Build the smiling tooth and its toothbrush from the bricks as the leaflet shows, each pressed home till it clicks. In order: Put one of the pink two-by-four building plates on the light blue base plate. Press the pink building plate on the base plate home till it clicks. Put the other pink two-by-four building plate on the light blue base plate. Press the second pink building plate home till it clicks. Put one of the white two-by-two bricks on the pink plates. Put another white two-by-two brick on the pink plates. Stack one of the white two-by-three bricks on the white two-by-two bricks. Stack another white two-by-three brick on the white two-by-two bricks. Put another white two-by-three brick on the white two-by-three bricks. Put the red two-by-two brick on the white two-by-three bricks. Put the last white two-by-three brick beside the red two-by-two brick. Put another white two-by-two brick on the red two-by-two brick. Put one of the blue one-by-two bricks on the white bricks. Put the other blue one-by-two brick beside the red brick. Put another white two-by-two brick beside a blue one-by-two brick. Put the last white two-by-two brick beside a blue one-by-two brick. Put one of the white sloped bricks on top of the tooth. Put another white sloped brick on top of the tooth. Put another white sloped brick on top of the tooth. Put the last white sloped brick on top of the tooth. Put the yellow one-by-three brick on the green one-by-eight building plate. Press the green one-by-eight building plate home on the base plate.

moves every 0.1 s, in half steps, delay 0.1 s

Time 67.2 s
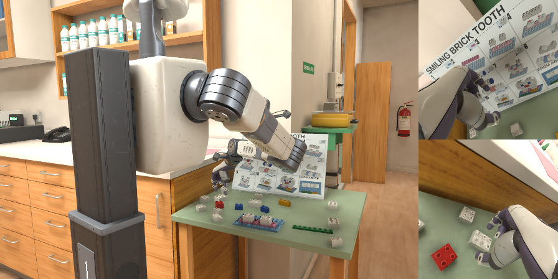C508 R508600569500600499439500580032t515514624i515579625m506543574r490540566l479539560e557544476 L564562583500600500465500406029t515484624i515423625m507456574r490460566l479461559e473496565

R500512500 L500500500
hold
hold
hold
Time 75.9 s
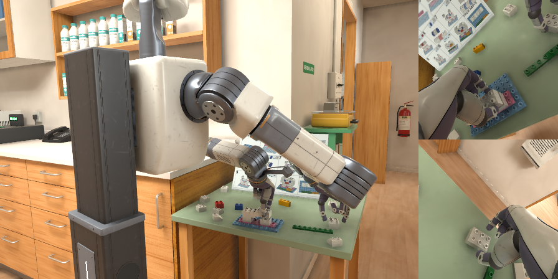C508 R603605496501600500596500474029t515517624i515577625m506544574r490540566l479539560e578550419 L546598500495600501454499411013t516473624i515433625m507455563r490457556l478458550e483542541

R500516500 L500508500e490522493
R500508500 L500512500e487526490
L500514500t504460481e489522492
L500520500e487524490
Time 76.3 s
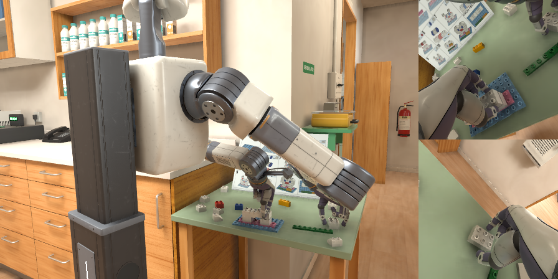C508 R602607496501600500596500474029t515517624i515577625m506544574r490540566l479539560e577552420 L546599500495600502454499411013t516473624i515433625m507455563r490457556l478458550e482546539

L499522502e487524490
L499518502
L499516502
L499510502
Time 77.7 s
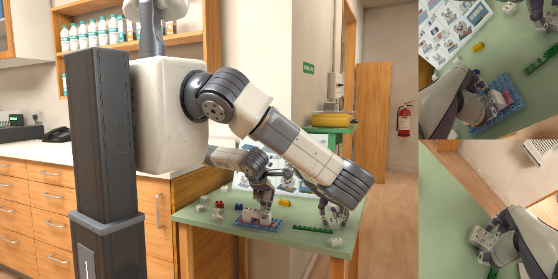C508 R603608496501600500596500474024t515519624i515574625m506544574r490540566l479539560e577552419 L546600500495600502454499411015t515474624i515433625m507455563r490457556l478458550e479550538

Rt500503500i500495500 L500476500t500510500i500491500m500501503r500501502l500501501
Rt500503500i500495500 L499450502t500510500i501489500m500501507r500504504l501502505
Rt500503500i500495500 L493418510500504500500t500506500i500495500m499501509r500501505l500502504
R500498500t500504500i500495500 L482400524500512500500r500501503l501502506e503444552
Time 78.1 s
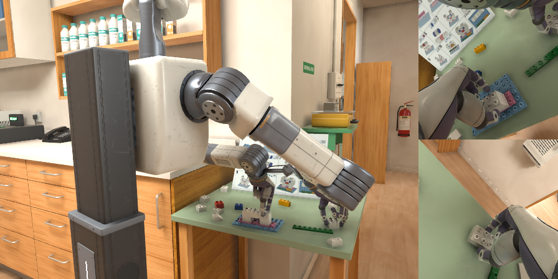C508 R603608496501600500596500474019t515523624i515568625m506544574r490540566l479539560e577552420 L546595500495600502454499411027t515482624i515424625m507456565r490458557l478459552e480549538

R497480500t500506499i500493498 L462398554500526497500t500499500m499500505r500499505e481402601
R492458501500496500500t502523493i504477491m500500498r500500498l500500498 L439416584500540497500m500500503l501500504e440392633
R467440507500480500500t504538484i507463481m500500497r500500497 L419448607498552499500l500500502e383412642
R433436512499462502500t505543480i508460478m500500497l501500497 L409482614497558500500r500500502l500500502e334448627
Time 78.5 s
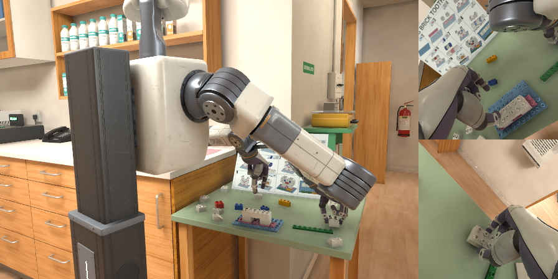C508 R602604496500600500597500474016t515524624i516565625m506544573r490540566l479539559e578551419 L540577509497600503441500419028t515484624i515423625m506457573r490459563l479461558e476534554

R398442518499444502500t505543480i507460478m500500497r500500497 L408512616497560498500e300468602
R378452518500434500500m500500497r500500497l501501497 L409534614497558498500
R366462521500426500500m500500497 L414556610497556498500r500501501
R363470522500424500500m500500497r500500497l500500498 L420570602497552498500
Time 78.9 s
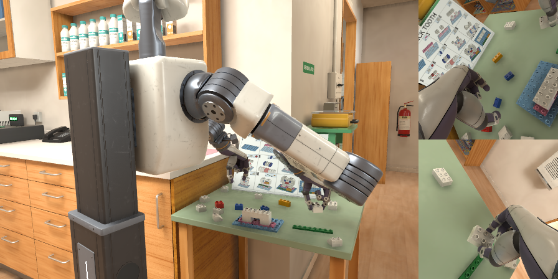C508 R586593499500600500600500506014t515526624i515565625m507544570r490540562l479539556e580548416 L522578531499600502415500448028t515483624i515423625m506457574r490459565l478461560e441526575

R360476522499424502500m500500497r500500497l500500498e500500510 L434584588498544499500
R360482522499424502500e501502518 L448590569498534499500
R362488523499422502500i509458477m500500497r500501497l500501498e499504527 L469582541498522499500
R365494523500424503500e494510531 L484568521
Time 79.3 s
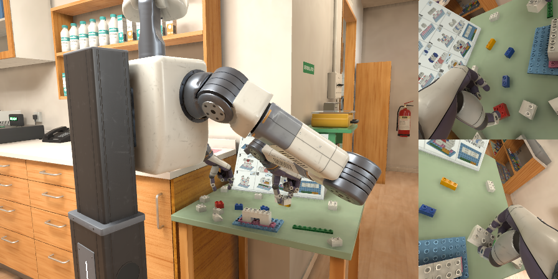C508 R559588503501600500584500554014t515526624i515566625m507544566r491540559l479540553e580548418 L509592548500600501403500475028t515483624i515423625m506457574r490460566l478461560e413523576

R379502521500432503500e491512531 L496538505
R398512516502444501500m500501498r499501499l500501499e490514530 L500516500500500500500
R437526510500464500500e491514516
R471534505
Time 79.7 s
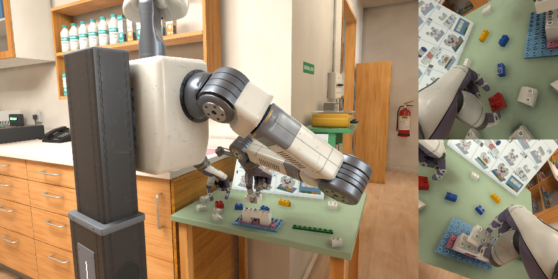C508 R535588507500600500552500586014t515526624i515566625m507544564r490541557l479541552e578550424 L507601550500600500402500480028t515483624i515423625m506457574r490460566l478461560e410525575

R494526501r500502499
R500514500
hold
hold
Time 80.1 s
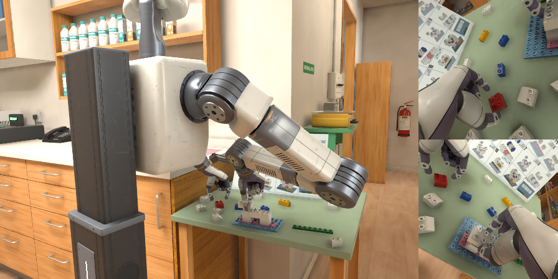C508 R531593507500600500545500589014t515526624i515566625m507545562r490543556l478541551e577552424 L507601550500600500402500480028t515483624i515423625m506457574r490460566l478461560e410525575

hold
R502502501502498504500 L502510501
R502504501502496507500 L500518503
R502506501 L499524502
R502506501 L498524499
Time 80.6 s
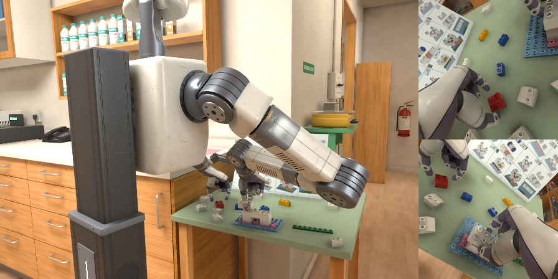C508 R531593508498600501544500590014t515526624i515566625m507545562r490543556l478541551e577552423 L507603550500600500402500480028t515483624i515423625m506457574r490460566l478461560e411526575

R500506500502500501500 L498522499
R500508500 L500516500
R500512500
R500514500
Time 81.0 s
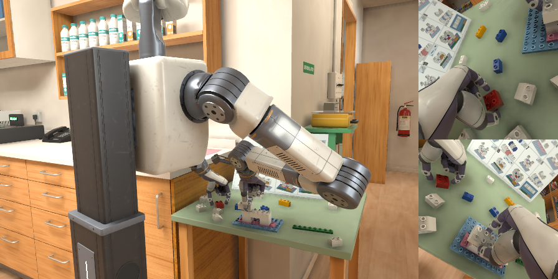C508 R531594508497600501544500590014t515526624i515566625m507545562r490543556l478541551e577552421 L507607550500600500402500480028t515483624i515423625m506457574r490460566l478461560e411528574

R500520500
R500524500 L502502501
hold
hold
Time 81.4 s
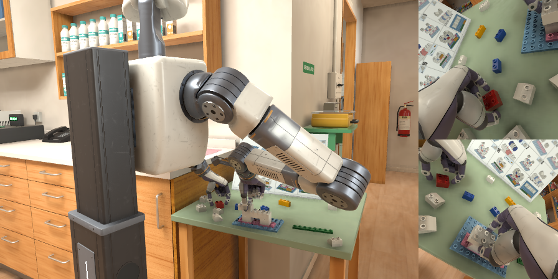C508 R531595508497600502544499590014t515526624i515566625m507545562r490543556l478541551e577552421 L507607550500600500402500480028t515483624i515423625m506457574r490460566l478461560e411528574

R500510500
R500502500
R500502500
R500502500
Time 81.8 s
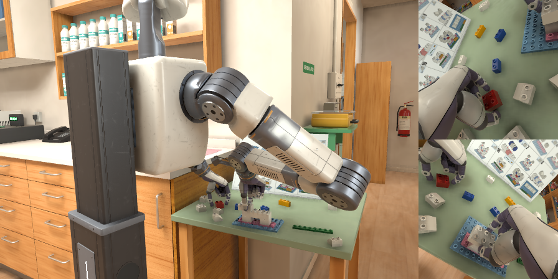C508 R531595508497600502544500590014t515527624i515566625m507545562r490543556l478541551e577552421 L507607550500600500402500480028t515483624i515423625m506457574r490460566l478461560e411529574

R500502500
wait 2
R500500500t502522493i504477492 L500502500t500496500i500505500
Rt500501500i500499500 L500504500
R500498500t500498500i500502500 Lt500496500
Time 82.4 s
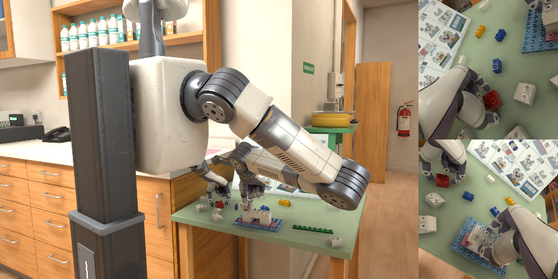C508 R531595508497600501544500590014t515526624i515566625m507545562r490543556l478541551e577552421 L507607550500600500402500480027t515483624i515424625m506457574r490460566l478461560e411529574

R500494500t500496500i500504500 Lt500497500i500504500
R500478500t500490500i500510500m500499503r500499502l500499502 Lt500497500i500504500
R506458502500502500500t500490500i500511500m500499507r500496503l500499504 Lt500497500i500504500
R529442512500510500500t500494500i500506500m500498507r500499505l500499503e517474518 Lt500497500i500504500
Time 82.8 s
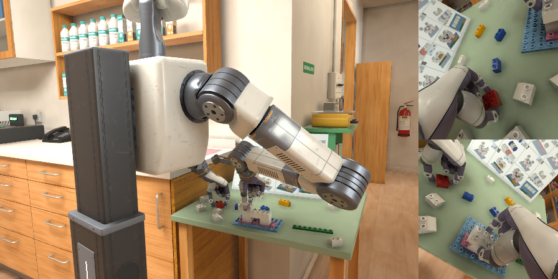C508 R531594508497600501544500590021t515521624i515571625m507545563r490543556l478541552e577552421 L507608550500600500402500480020t515478624i515429625m506457574r490460566l478461560e411529574

R560438523498522499500t500499500m500499507r500499503l501499505e522468521 L499496502t500497500i500504500
R595448537500534497500t500502500i500498500m500500505r500501505e522468521 L500478500t500497500i500505500
R615462544498542499500m500501504r500499505l501499504e517474520 L500450500t500494499i501507498e497470510
R625472550498546499500r500499505l500500502e513476522 L504414495500498500500t502477493i504523492m500500498r500500498l501499498e498454513
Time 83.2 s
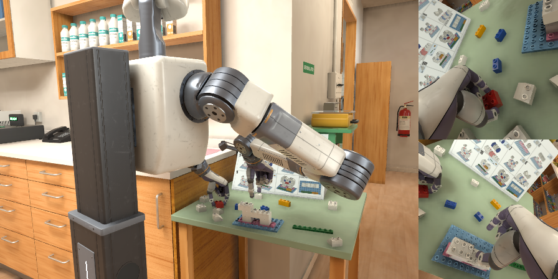C508 R541583511498600501555500584029t515516624i515577625m507543572r490541561l479540557e581547425 L507606550500600500402500479017t516476624i515432626m506457574r490460566l478461560e411528574

R630476550498548499500r500500502e508480529 L508388489500494500500t504461484i507537482m500500497r500500497e501448516
R630482550500548497500r500500501l500500501e506482535 L521372473500486500500t505457480i507539479m500500497l501500497e519454514
R630488550500548497500e504486541 L530366457500478500500t505457480i507540478m500500497r500500497l501500497e548462516
R624490548500546497500e501486546 L545372437499466502500m500500497r500500497e592474514
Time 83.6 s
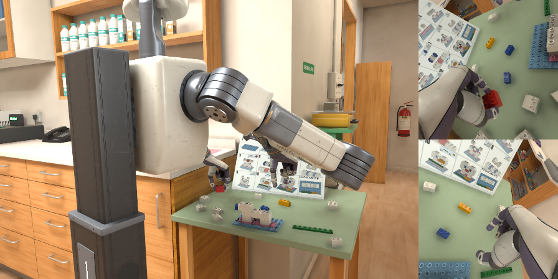C508 R565578521498600501578501563028t515517624i515576625m507544574r490540565l479540559e583543430 L508587548500600500403500475013t515474624i516434625m506457571r490460563l479460558e411519577

R611494542498540499500e498488546 L556390419499456502500i508541478m500500497l500500498e640486508
R590496533498534499500e497488540 L569418399499446502500m500500497r500500497l500500498e690500488
R566500525500524497500 L578448386500438500500e721514456
R536500515500514497500 L586486377502434501500m500500497r500499497l500499498e731530424
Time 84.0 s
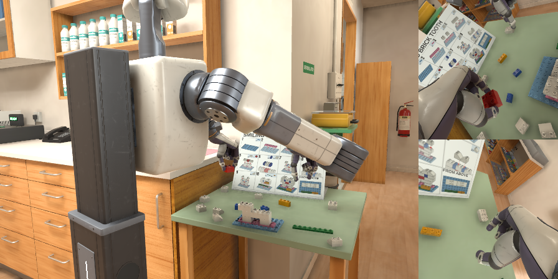C508 R587577529499600500592501539028t515517624i515576625m507544574r490540566l479539560e583540438 L518566534500600500413500450013t516473624i515434625m506456568r490460560l479460555e434516578

R516500505 L584524378502436501500e713520398
L572566391502442501500m500500497l500499498e674508393
L560596415501452498500m500499498r499499498l500499498e622526399
L539612442501466498500e568556421
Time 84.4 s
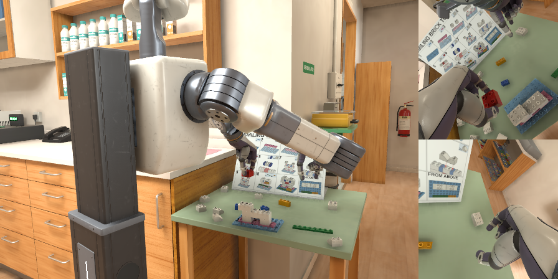C508 R592577531500600500594501533028t515517624i515576625m507544574r490540566l479539560e582539441 L534568512500600500441500420013t516473624i515434625m506456565r490459558l479459553e474519562

L523610467498480499500e523578442
L508592486m500499499r500498499
L504568495
L501534498
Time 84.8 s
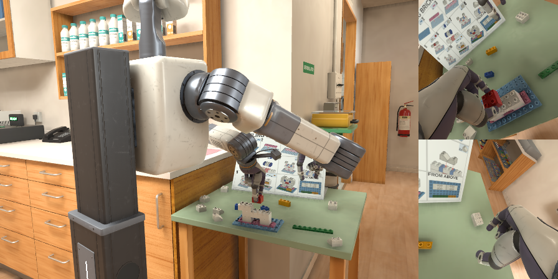C508 R592577531500600500594500534028t515517624i515576625m507544574r490540566l479539560e582540441 L540589503500600500455500411014t516473624i515434625m506455563r490458556l478459551e483531550

hold
hold
hold
L496502505
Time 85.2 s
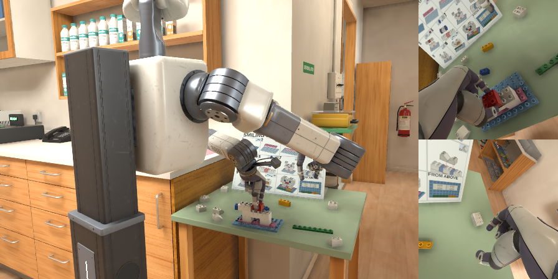C508 R592577531500600500594500534028t515517624i515576625m507544574r490540566l479539560e582540441 L540593503500600500455500411014t516473624i515434625m506455563r490457556l478459551e482533549

L492504507
hold
L496504502
L500506500
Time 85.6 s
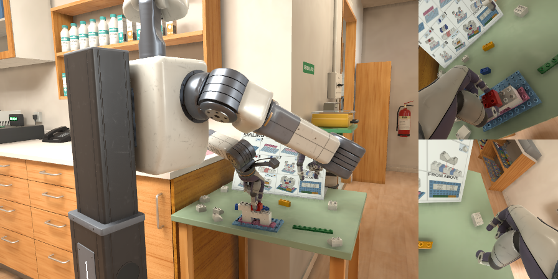C508 R592577531500600500594500534028t515517624i515576625m507544574r490540566l479539560e582540441 L539593504500600500455500411014t516473624i515434625m506455563r490457556l478459551e481534550

L500508500
L500512500
L500514500
L499520502
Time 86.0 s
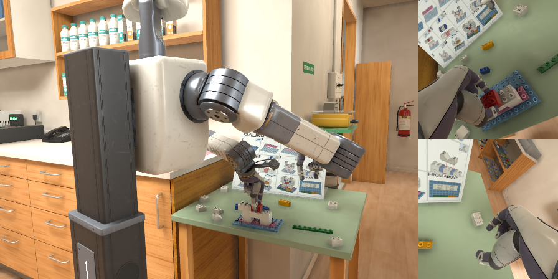C508 R592577531500600500594500534028t515517624i515576625m507544574r490540566l479539560e582540441 L539594504500600500455500411014t516473624i515434625m506455563r490457556l478459551e481534550

L499522502
L499520502
L499516502
L499510502
L499502502
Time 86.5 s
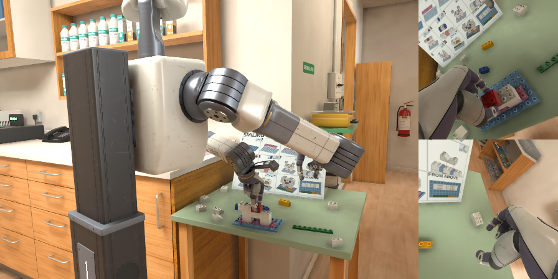C508 R592576531500600500594500534028t515517624i515576625m507544574r490540566l479539560e582540441 L539595504501600500455500411014t515473624i515434625m506455562r490457556l478459551e481535549

L499500502
hold
hold
R515504506503512500500t500497500i500503500 L500502500t503468487i506533486
